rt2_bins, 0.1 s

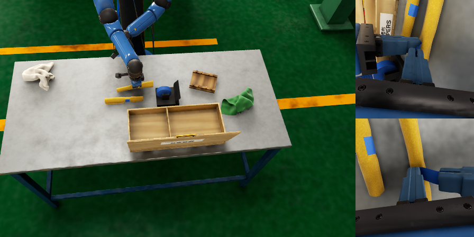R 551 -47 893, -17 -2 -98, -98 -11 17, 0. L 506 -50 918, 83 9 -55, -55 -6 -84, 1. Base. Camera 1534 -88 2312, -46 15 -88, 18 98 8

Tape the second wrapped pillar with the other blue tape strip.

0 129 129 128 128 128 128 255 129 128 128 128 128 128 255 128 128 128
